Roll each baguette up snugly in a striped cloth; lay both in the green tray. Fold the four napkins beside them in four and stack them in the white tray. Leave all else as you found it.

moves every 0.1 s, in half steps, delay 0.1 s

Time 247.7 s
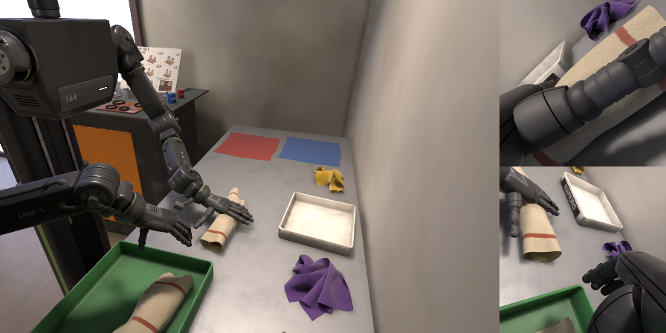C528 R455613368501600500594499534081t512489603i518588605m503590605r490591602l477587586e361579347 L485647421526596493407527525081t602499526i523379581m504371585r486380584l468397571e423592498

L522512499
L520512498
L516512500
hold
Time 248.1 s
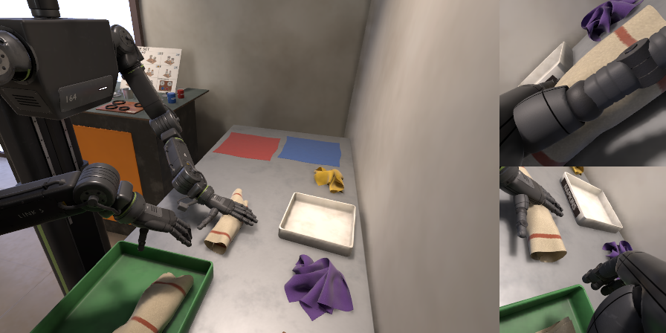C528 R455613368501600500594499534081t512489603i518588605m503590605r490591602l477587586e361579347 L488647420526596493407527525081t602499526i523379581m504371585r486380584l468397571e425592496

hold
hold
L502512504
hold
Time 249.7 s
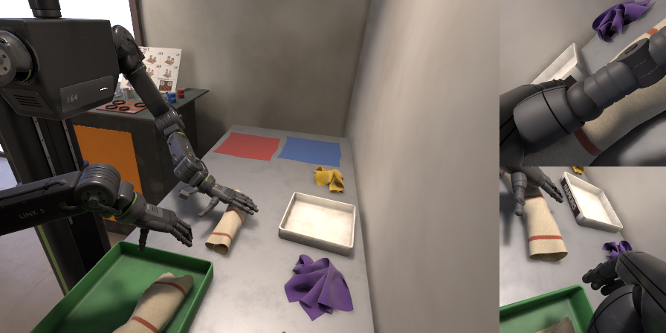C528 R455613368501600500594499534081t512489603i518588605m503590605r490591602l477587586e361579346 L488640428526596492408527527081t602499526i523379581m504371585r486380584l468397572e425591507

L480450602498508496500
L477452605499508497500
L476456607499510497500
L476462607499510497500
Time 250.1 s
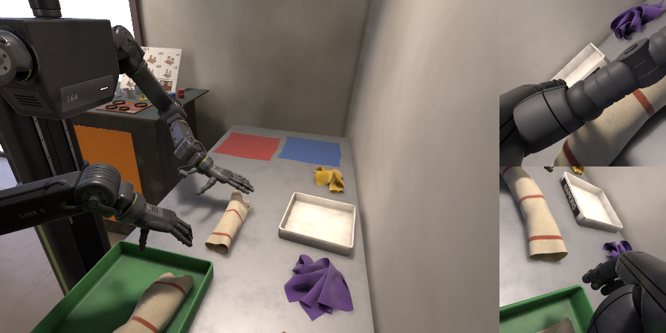C528 R455614368501600500594499534081t512489603i518588605m503590605r490591602l477587586e361579347 L485632444528595490409530530081t602499526i523379581m504371585r486380584l468397572e423588526

L475470606499512497500e483440611
L475476601501512498500e483434604
L477482591500510500500e485434589
L480486577500508500500
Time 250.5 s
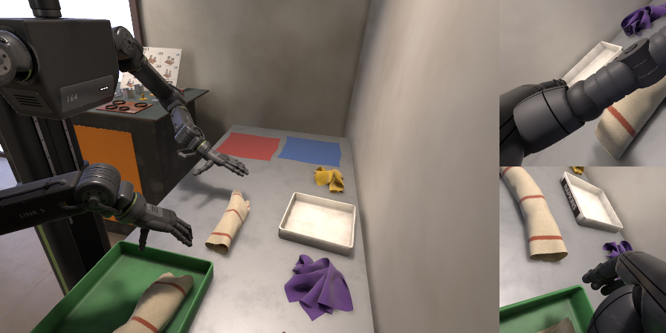C528 R455614368501600500594499534081t512489603i518588605m503590605r490591602l477587586e361579347 L481626461529595488412531536081t602499526i523379581m504371585r486380584l468397572e420579545

L484490558500506500500
L488494540
L493496524500504500500
L497498510500502500500
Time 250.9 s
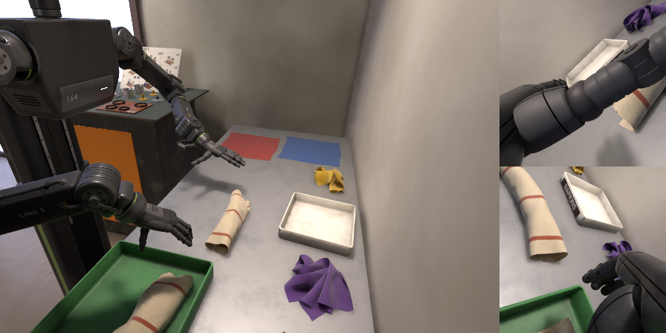C528 R455613369501600500594499534081t512489603i518588605m503590605r490591602l477587586e361579347 L478625472528595487414531539081t602499526i523379581m504371585r486380584l468397572e417570555

hold
hold
L497500501
hold
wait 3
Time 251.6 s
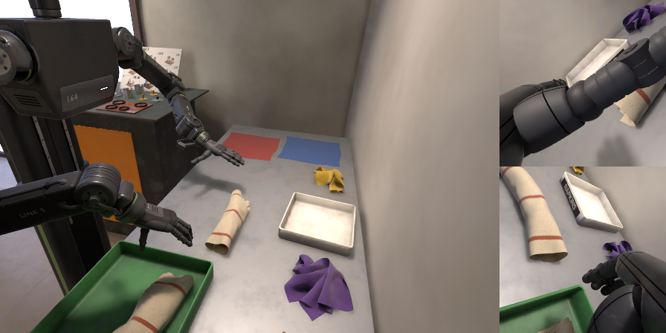C528 R455614368501600500594499534081t512489603i518588605m503590605r490591602l477587586e361579347 L478625473528595487414531540081t602499526i523379581m504371585r486380584l468397572e417569556

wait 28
R497500494500504500500
R496502486499508502500
R493504473500514504500
R492508458499520506500
R491510444500528507500
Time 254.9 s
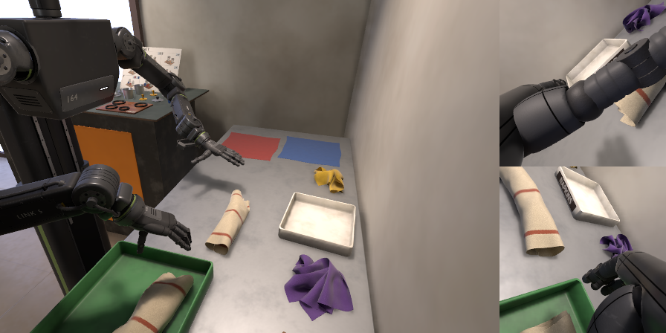C528 R454614366499600500596501529081t512489603i518588605m503590605r490591602l477587586e360579346 L478625473528595487414531540081t602499526i523379581m504371585r486380584l468397572e417569556

R490514434499534509500
R489516428498536511500
R488516426498538511500
R486516425498538511500
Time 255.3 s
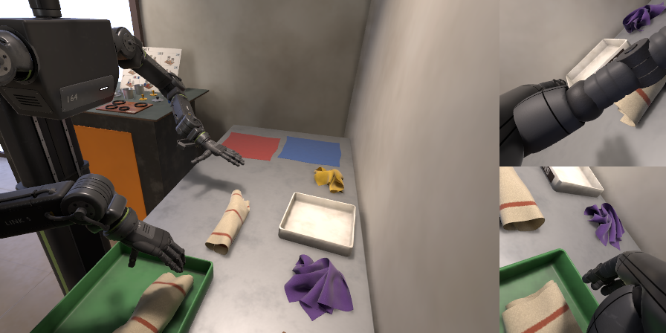C528 R453617355494600501599506511081t512489603i518588605m503590605r490591602l477587586e359578346 L478625473528595487414531540081t602499526i523379581m504371585r486380584l468397572e417569556

R488516426498538511500
R490518431498536508500
R490524438498532508500
R490530450499526506500
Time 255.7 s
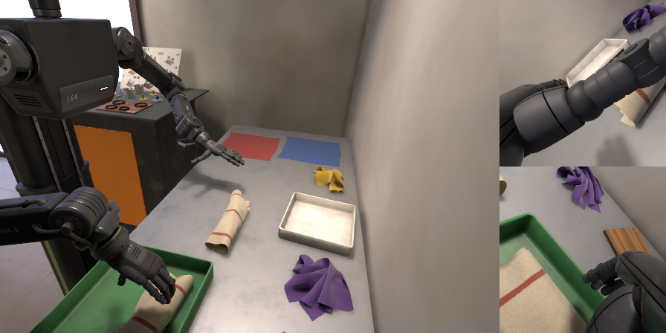C528 R451620342488599502599512489081t512489603i518588605m503590605r490591602l477587586e359578345 L478625473528595487414531540081t602499526i523379581m504371585r486380584l468397572e417569556

R492538463500522504500
R494542475499516502500
R495544485498512499500
R495542492498508499500
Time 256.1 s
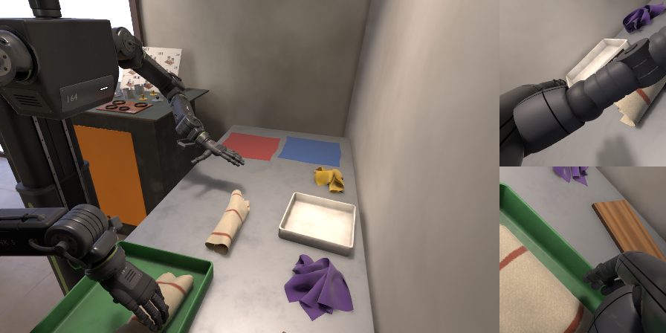C528 R450626336486599504596514477081t512489603i518588605m503590605r490591602l477587586e359579346 L478625473528595487414531540081t602499526i523379581m504371585r486380584l468397572e417569556

R496538495
R497534498
R497532501
R499530502
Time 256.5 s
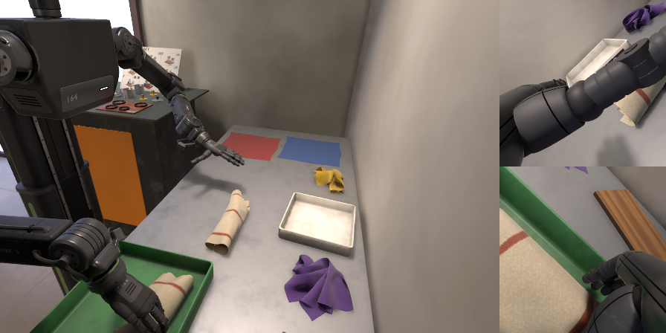C528 R450633335487599504596514475081t512489603i518588605m503590605r490591602l477587586e359581348 L478625473528595487414531540081t602499526i523379581m504371585r486380584l468397572e417569556

R499526502
R499518502
R497512501
hold
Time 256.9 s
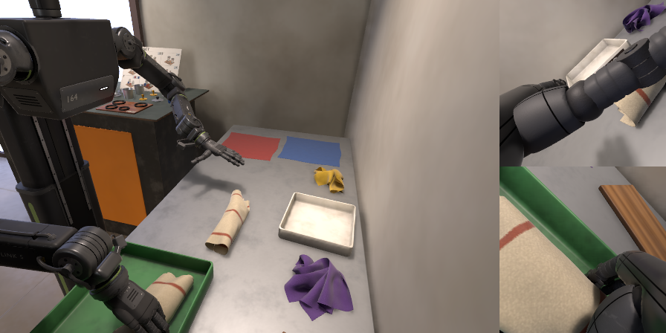C528 R450637335487599504596514475081t512489603i518588605m503590605r490591602l477587586e360582350 L478625473528595487414531540081t602499526i523379581m504371585r486380584l468397572e417569556

hold
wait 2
Rt500508502i500497501m500497500r500497500l500498501
Rt500510502i500495501m500495500r500495500l500496502
Rt500509501i500496500m500495500l500496502
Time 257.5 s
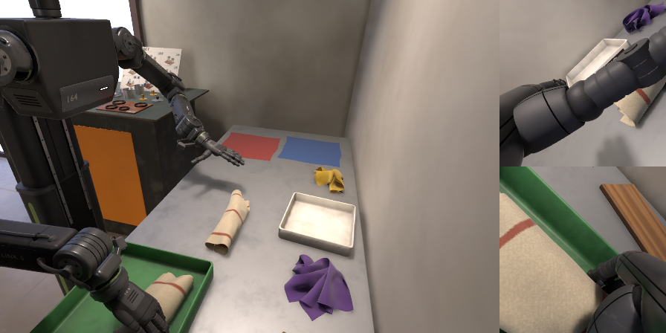C528 R450638335487599504596514475081t512491603i518587605m503589605r490590603l477586587e360582350 L478625473528595487414531540081t602499526i523379581m504371585r486380584l468397572e417569556

Ri500498500m500495500r500496500l500495502
Rt500503500i500501499m500495500r500496500l500495502
Rt500504500i500503499m500495500r500496500l500494502
Rt500504500i500503498m500495500r500496500l499495501
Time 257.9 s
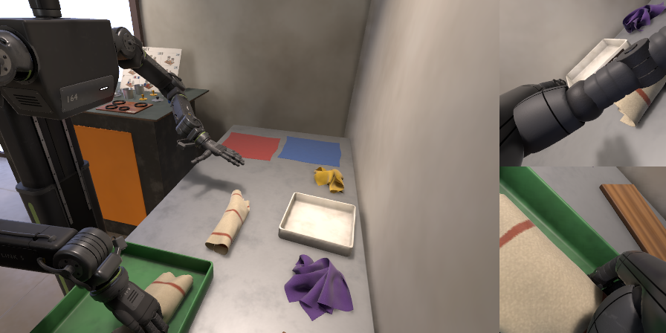C528 R450638335487599504596514475068t513500605i517579607m503582605r490583602l477576591e360582350 L478625473528595487414531540081t602499526i523379581m504371585r486380584l468397572e417569556

Rt500504500i500503498m500495500r500496500l499497500
Rt500504500i500508498m500495500r500496500l499499499
Rt500504500m500495500r500496500l500501499
Rt500504500m500495500r500496500l500502498
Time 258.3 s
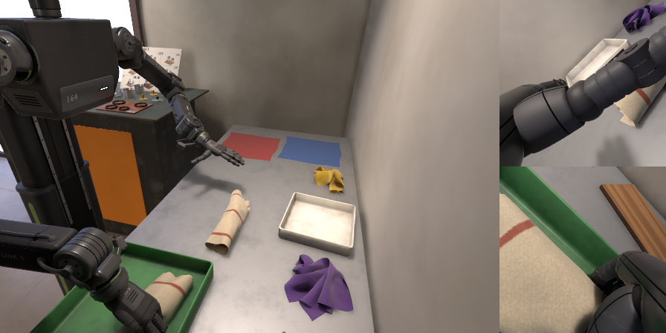C528 R450638335487599504596514475061t513505605i517581607m504576605r490578602l477568593e360582350 L478625473528595487414531540081t602499526i523379581m504371585r486380584l468397572e417569556

Rt500504500m500495500r500496500
Rm500495500r500496500
Rr500496500l499498499
Rm500495500r500495500l499495500
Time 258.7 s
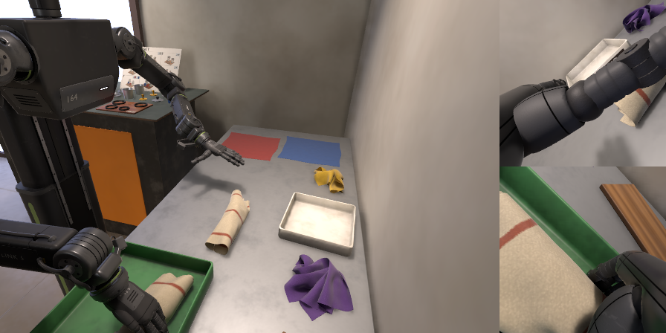C528 R450638335487599504596514475062t513506605i517587605m503573605r490573602l477570592e360582350 L478625473528595487414531540081t602499526i523379581m504371585r486380584l468397572e417569556

Rt500501500m500499500r500503500l500499501
Rt500508500i500496501m500498500l500509500
Rt500514499i500493502m500496499
Rt500518498i500492502m500494499r500501500
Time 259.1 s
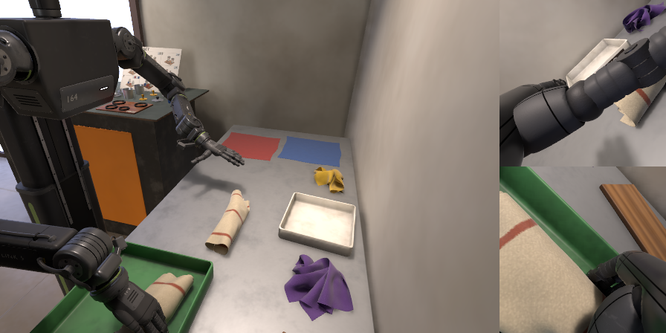C528 R450638335487599504596514475061t513506605i517586605m503573606r490574603l477571592e360582350 L478625473528595487414531540081t602499526i523379581m504371585r486380584l468397572e417569556

Rt500517498i500494501r500499500
Ri500495501m501491499l500499500
Ri500495501r500498500
Rt500516498l500499500
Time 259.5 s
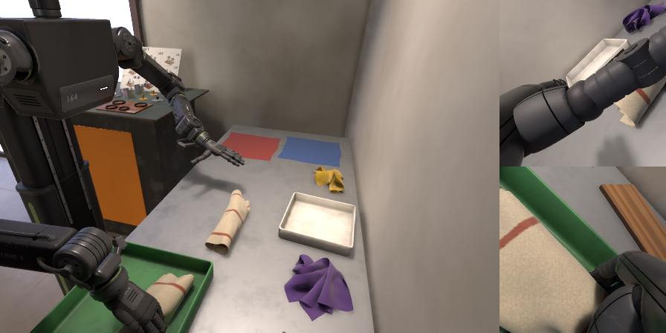C528 R450637335487599504596514475056t513509604i517580607m503576605r490574602l477576591e360582350 L478625473528595487414531540081t602499526i523379581m504371585r486380584l468397572e417569556

Rm500490499
hold
hold
hold
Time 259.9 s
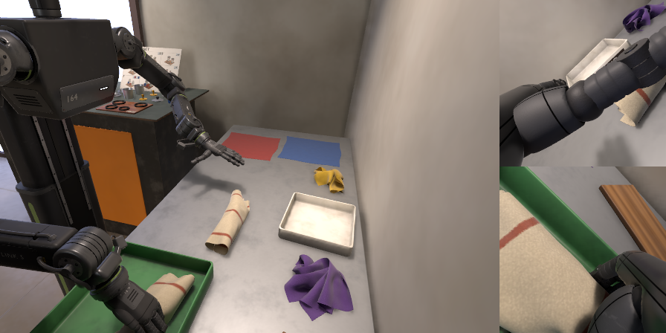C528 R450637335487599504596514475056t513509604i517580607m503576605r490574602l477575591e360582350 L478625474528595487414531540081t602499526i523379581m504371585r486380584l468397572e417569556

hold
hold
hold
hold
hold
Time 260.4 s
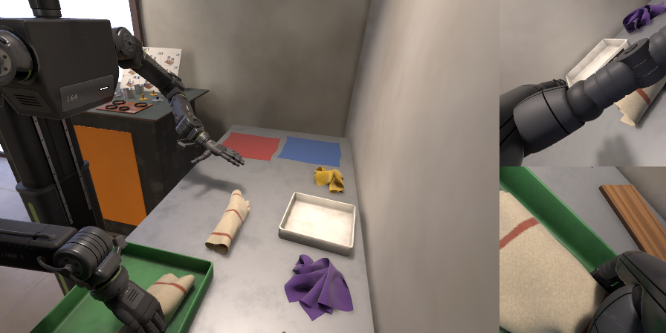C528 R450637335487599504596514475056t514509604i517580607m503576605r490574602l477575591e360582350 L478625474528595487414531540081t602499526i523379581m504371585r486380584l468397572e417569556

R498500499
R497496501
R497490501
R497484501
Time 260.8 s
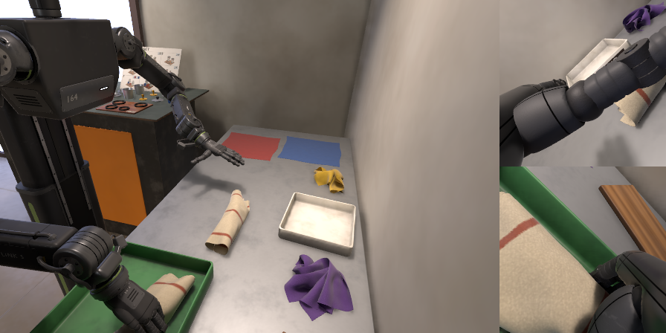C528 R450637335486599504596514475056t514509604i517580607m503576605r490574602l477575591e360582350 L478625473528595487414531540081t602499526i523379581m504371585r486380584l468397572e417569556

R498472499
R497464501 L498498503
R497458501 L499498509
R498456503 L501498514
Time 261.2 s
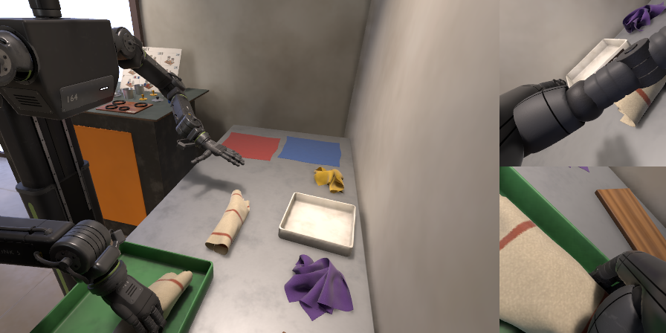C528 R450632335487599504596514475056t514509604i517579607m503576605r490574602l477575591e359581349 L478625474528595487414531540081t602499526i523379581m504371585r486380584l468397572e417569556

R498454503 L502496524
R499450506 L502496536
R498446508 L504492549
R497444510l500499500e498480480 L505492559
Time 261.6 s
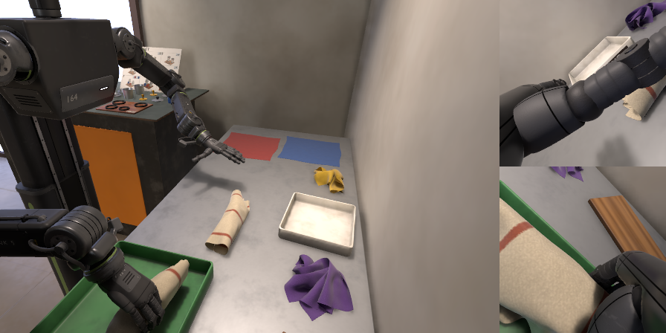C528 R450625336487599504596514475056t514509604i517579607m503576605r490574602l477575591e359580347 L478624478528595487414531540081t602499526i523379581m504371585r486380584l468397572e416566558

R497444512e499470469 L506490561
R499448518e501464463 L506492561
R501456533e506464466 L505492554
R505462547e509470473 L505494547
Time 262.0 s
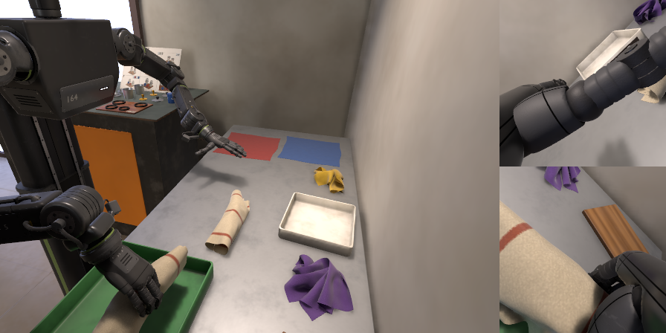C528 R450616338487599503596514475056t514509604i517579607m503576605r490574602l477574592e358575342 L480623488528595486414531540081t602499526i523379581m504371585r486380584l468397572e415559564

R509472568e519474479 L503494534
R513480584e529480482 L501498522
R516490600e540484487 L500498512
R519496609e552488491
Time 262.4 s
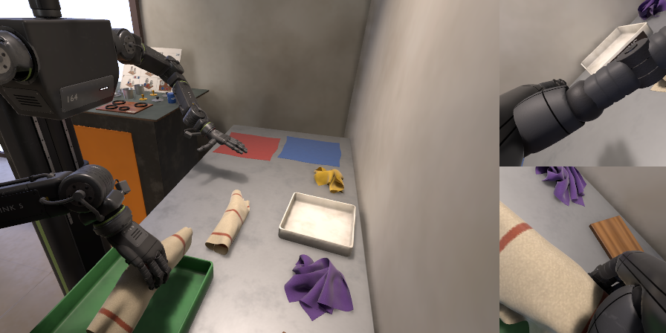C528 R452612350486599503596514475056t514509604i517580607m503576605r490574602l477574592e361571338 L480622493528595487414531540081t602499526i523379581m504371585r486380584l468397572e414554567

R522498613e560490496
R521500614e568492503
R521500614e575494507
R519500613e579494512
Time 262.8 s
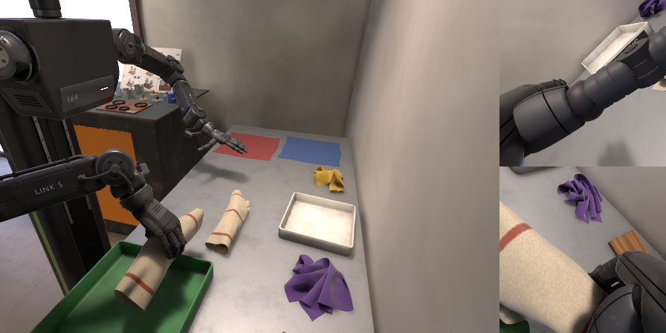C528 R455612368486599503596514474056t514509604i517580607m503576605r490574602l477574592e370569338 L481622494528595487414531540081t602499526i523379581m504371585r486380584l468397572e414553567

R519502609e580496517
R518506603e585486518
R517510598e588478517
R514512590e587472519
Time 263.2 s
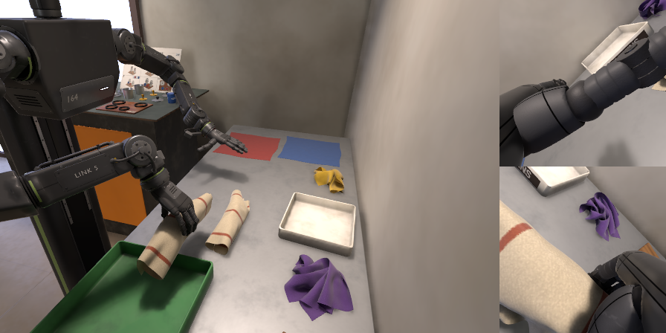C528 R459613387486599503596514475056t514509604i517580607m503576605r490574602l477574592e383568340 L481622494528595487414531540081t602499526i523379581m504371585r486380584l468397572e414553567

R514516583e582474523
R513518580e578478530 L497498501
R513520577e574484536
R513520577e570488543
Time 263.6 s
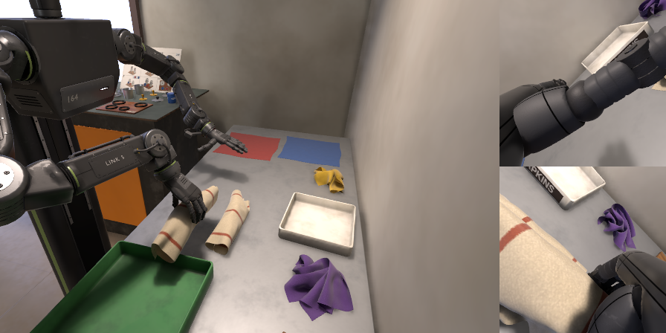C528 R462616401486599503596514474056t514509604i517580607m503576605r490574602l477574592e397564344 L481622494528595487414531540081t602499526i523379581m504371585r486380584l468397572e414553567

R514520575e568488547
R512520574e567484549
R509522568e560484547
R506526557e551486544
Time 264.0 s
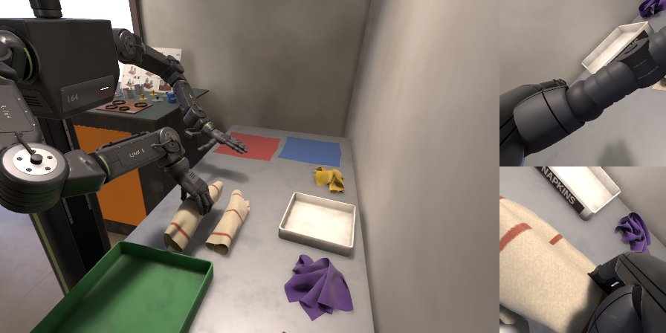C528 R464620414486599503596514475056t514509604i517579607m503576605r490574602l477574592e409562351 L481622494528595487414531540081t602499526i523379581m504371585r486380584l468397572e414553567

R502530543e540488538
R500530532e531488530
R498528520e523490520
R495526509e515492514
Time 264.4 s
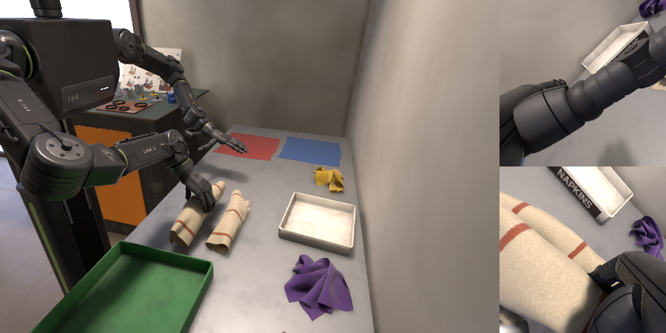C528 R465625421486599503596514475056t514509604i517579607m503576605r490574602l477574592e416560358 L481622494528595487414531540081t602499526i523379581m504371585r486380584l468397572e414553567

R496520502e511492509
R496514500e510492506
Re507494504
hold
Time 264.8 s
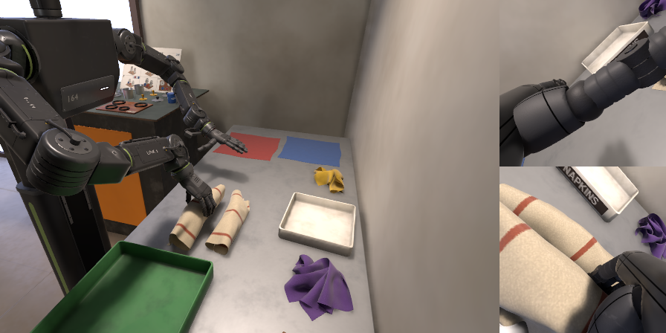C528 R465629422486599504596514475056t514509604i517579607m503576605r490574602l477574592e419559360 L481622494528595486414531540081t602499526i523379581m504371585r486380584l468397572e414553567

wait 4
R498498496
hold
hold
hold
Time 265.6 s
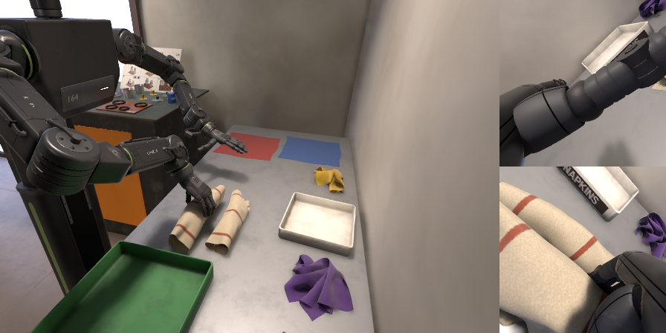C528 R464629422486599504596514475056t514509604i517579607m503576605r490574602l477574592e419558360 L481622494528595486414531540081t602499526i523379581m504371585r486380584l468397572e414553567

hold
R493500500
R490504501
R483508502
R477512503
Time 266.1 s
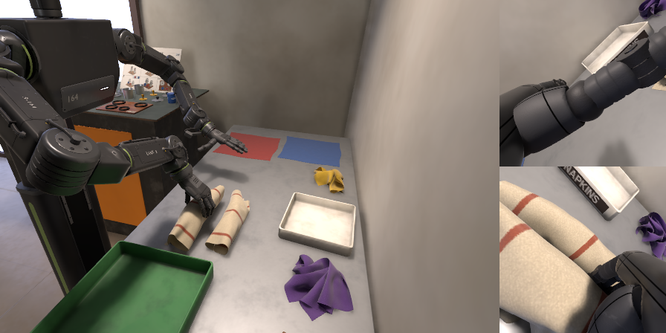C528 R464629422486599504596514475056t514509604i517579607m503576605r490574602l477574592e419558359 L481622494528595486414531540081t602499526i523379581m504371585r486380584l468397572e414553567

R474514505
R471516506
R468514507
R467512508e496508502
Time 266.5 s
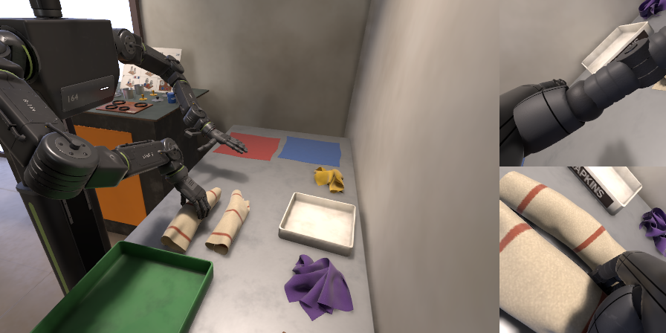C528 R460632423487599504596514475056t514509604i517579607m503576605r490574602l477574592e417560360 L481622494528595486414531540081t602499526i523379581m504371585r486380584l468397572e414553567

R465512507e501502503
R465510507e504500505
R467510508e504498505
R465510507e506496506
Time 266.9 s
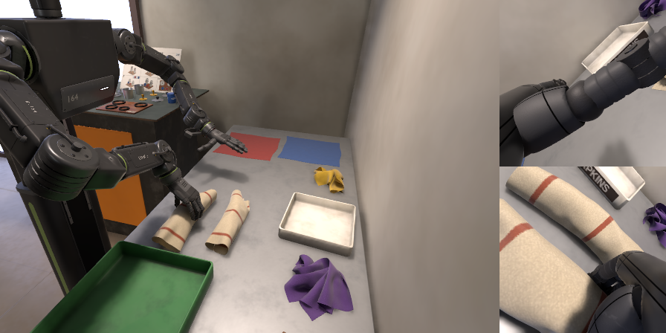C528 R454634425487599504596514475056t514509604i517579607m503576605r490574602l477574592e417561360 L481622494528595486414531540081t602499526i523379581m504371585r486380584l468397572e414553567

R468510507e508496507
R471508506e509494505
R474508505e509494505
R476508505e509494508
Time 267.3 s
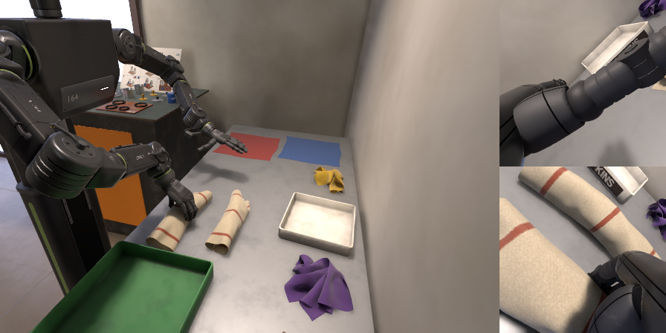C528 R449636426487599504596514475056t514509604i517580607m503576605r490574602l477574592e418561361 L481622494528595486414531540081t602499526i523379581m504371585r486380584l468397572e414553567

R482508503
R485508503
R487504502
R490504501
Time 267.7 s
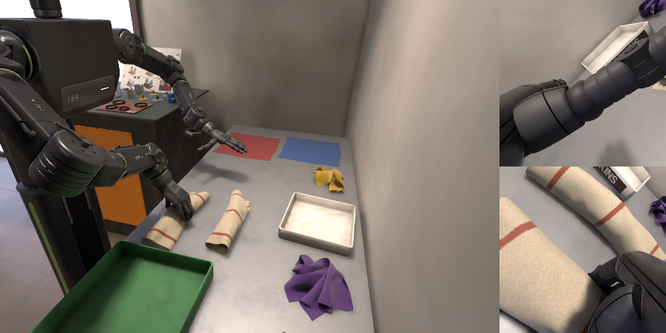C528 R447638427487599504596514475056t514509604i517580607m503576605r490574602l477574592e419561362 L481622494528595486414531540081t602499526i523379581m504371585r486380584l468397572e414553567

hold
hold
R497500498
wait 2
Rt500513499i500497500m501492499r499500500l500502500
Rt499501502i500502500m501500501r500506500l500505499
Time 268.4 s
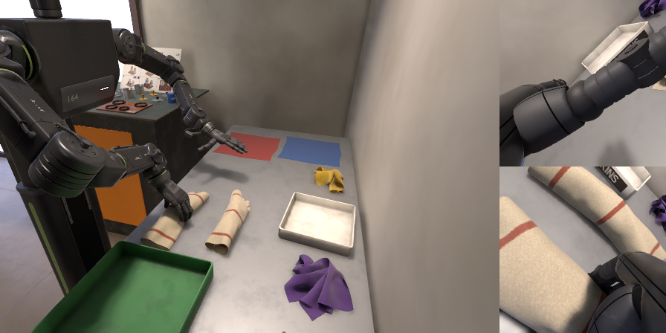C528 R446638427487599504596514475056t514509604i517580607m503576605r490574602l477574592e418561362 L481622494528595486414531540081t602499526i523379581m504371585r486380584l468397572e414553567

Rt499487501i500507499m501509501r500512500l500509496
Rt499482499i500508498m500512500r500513500l500509496
Rt500484497
Rt500492498l499505497
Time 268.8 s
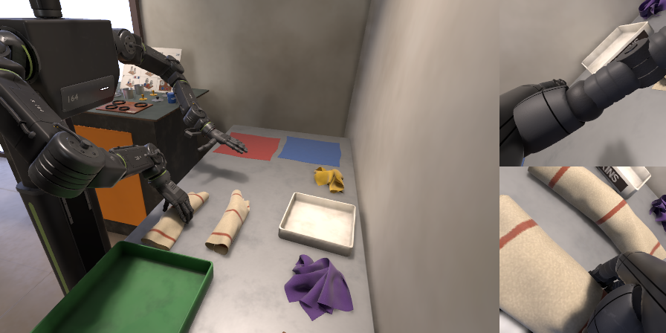C528 R446638427486599504596514475078t513496605i517586605m503586606r489587603l477583589e418561362 L481622494528595486414531540081t602499526i523379581m504371585r486380584l468397572e414553567

hold
Rl500502499
R498498499
hold
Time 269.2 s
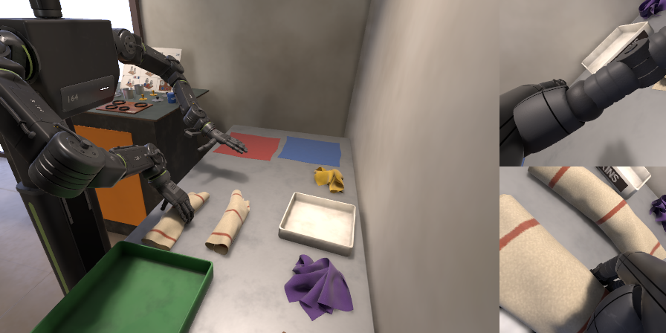C528 R446638427486599504596514475081t513490604i517587605m503588605r489588603l477585587e418561362 L481622494528595486414531540081t602499526i523379581m504371585r486380584l468397572e414553567

hold
R498498499
hold
R498498499
hold
R498498499
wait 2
R498494499
R498490499
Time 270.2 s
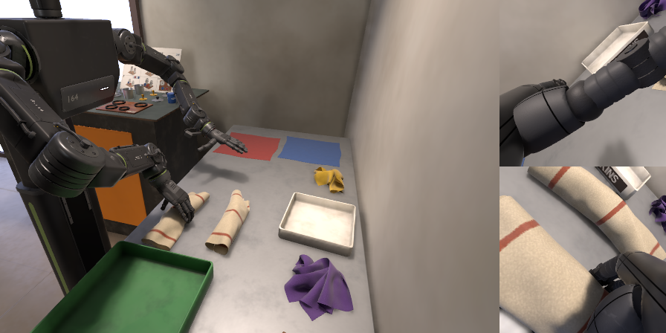C528 R446638427486599504596514475081t513490604i517587605m503588605r489588603l477587586e418561362 L481622494528595486414531540081t602499526i523379581m504371585r486380584l468397572e414553567

R499480497e508484498
R499474497e515472497
R502464497e525458501
R505458499e530450501
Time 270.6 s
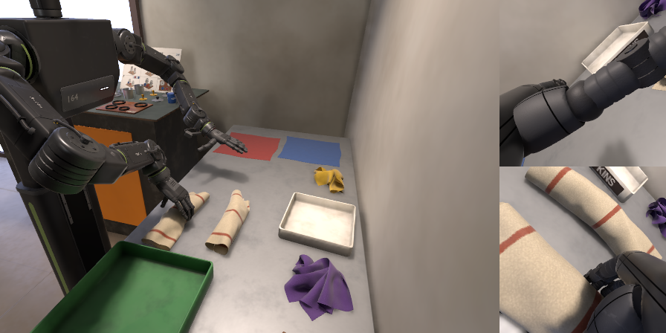C528 R446634427487599504596514475081t513490604i517587605m503588605r489588603l477587586e420559361 L481622494528595486414531540081t602499526i523379581m504371585r486380584l468397572e414553567

R517452498499500497500e525454501
R530452497499500495500e521460501
R547456495497498489500e516466500
R562462493496498486500e514470504
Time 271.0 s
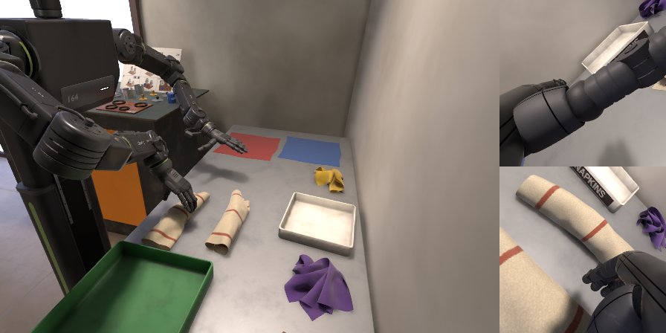C528 R450627426489599503596512475081t513490604i517587605m503588605r489588603l477587586e424551361 L481622494528595486414531540081t602499526i523379581m504371585r486380584l468397572e414553567

R577470492496498484500e514476508
R584478491496498484500e514480511
R587486491496498484500e513486513
R585494490496498486500e512490514
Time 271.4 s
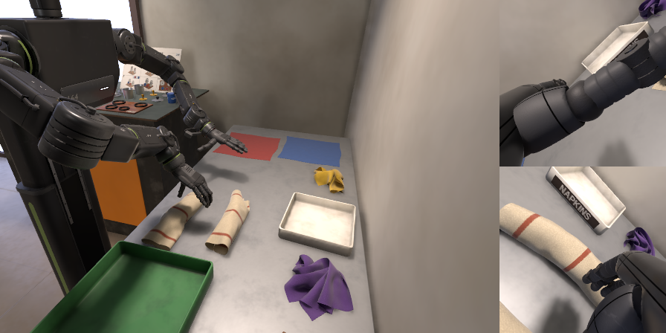C528 R463622425497600501597503476081t513490604i517587605m503588605r489588603l477587586e426547362 L481622494528595486414531540081t602499526i523379581m504371585r486380584l468397572e414553567

R581500489498498487500e510496518
R576506489499498490500e509500519
R573508487499498490500e509502519
R567510489498498492500
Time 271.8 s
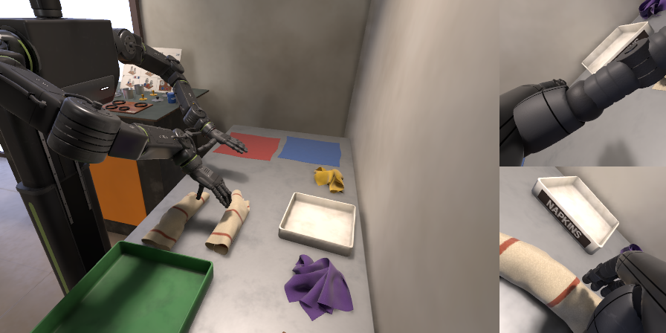C528 R477623424503600499597497477081t513490604i517587605m503588605r489588603l477587586e428546365 L481622494528595487414531540081t602499526i523379581m504371585r486380584l468397572e414553567

R559508491498500492500
R549506492500500493500
R535504495
R524502495
